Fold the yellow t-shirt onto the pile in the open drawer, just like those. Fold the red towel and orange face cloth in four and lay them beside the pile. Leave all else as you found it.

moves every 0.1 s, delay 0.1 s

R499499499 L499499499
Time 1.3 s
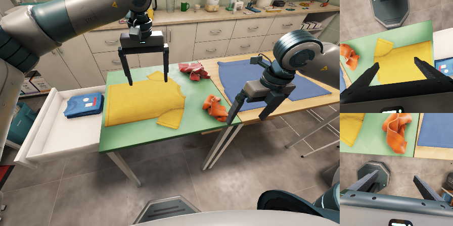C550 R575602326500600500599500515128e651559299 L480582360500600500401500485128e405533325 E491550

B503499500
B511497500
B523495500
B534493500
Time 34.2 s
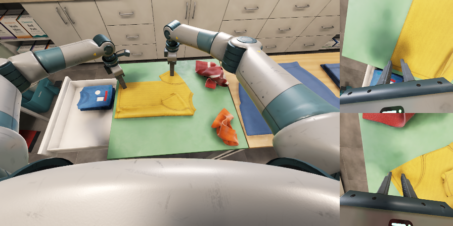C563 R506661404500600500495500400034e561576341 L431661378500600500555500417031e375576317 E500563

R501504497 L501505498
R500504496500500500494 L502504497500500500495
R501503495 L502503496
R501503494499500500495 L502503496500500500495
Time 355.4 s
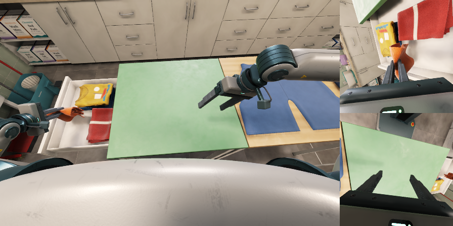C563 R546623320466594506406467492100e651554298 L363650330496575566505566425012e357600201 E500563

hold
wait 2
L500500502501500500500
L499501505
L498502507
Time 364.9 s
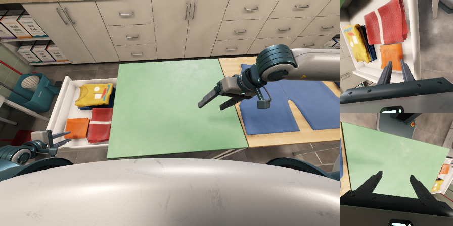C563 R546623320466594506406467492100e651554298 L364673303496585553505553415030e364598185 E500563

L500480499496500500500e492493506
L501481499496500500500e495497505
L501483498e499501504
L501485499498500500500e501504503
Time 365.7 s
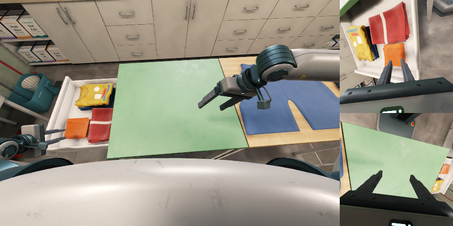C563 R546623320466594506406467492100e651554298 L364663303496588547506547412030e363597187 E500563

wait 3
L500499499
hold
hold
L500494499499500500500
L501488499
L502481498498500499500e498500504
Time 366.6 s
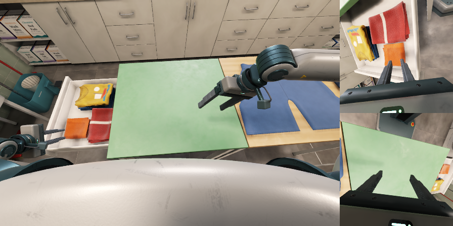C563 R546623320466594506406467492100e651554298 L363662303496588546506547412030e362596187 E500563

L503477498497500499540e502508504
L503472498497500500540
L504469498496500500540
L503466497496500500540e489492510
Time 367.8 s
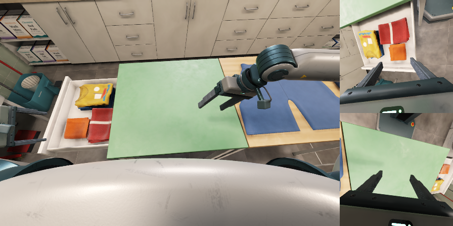C563 R546623320466594506406467492100e651554298 L367630301498594534506535406100e353590198 E500563

L503471497497500499500
L503476498497500500500
L503480498
L502487499
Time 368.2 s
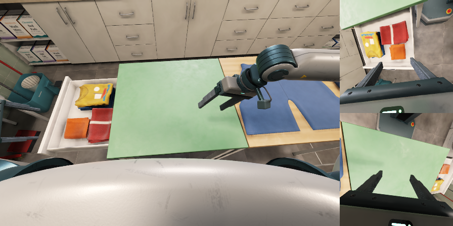C563 R546623320466594506406467492100e651554298 L368621300498595531507531405100e349586202 E500563

hold
hold
hold
hold
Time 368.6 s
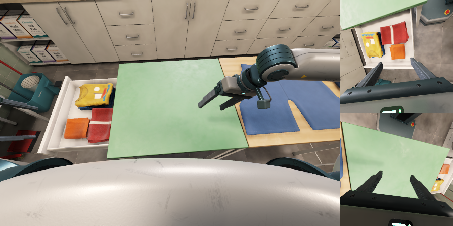C563 R546623320466594506406467492100e651554298 L368620300498595531507531405100e349585203 E500563

hold
hold
hold
hold
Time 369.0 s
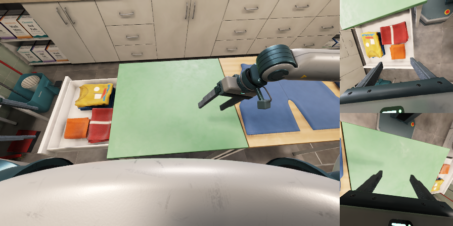C563 R546623320466594506406467492100e651554298 L368620300498595531507531405100e349585203 E500563

hold
hold
hold
hold
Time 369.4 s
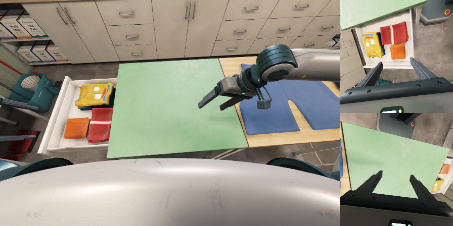C563 R546623320466594506406467492100e651554298 L368620300498595531507531405100e349585203 E500563

done
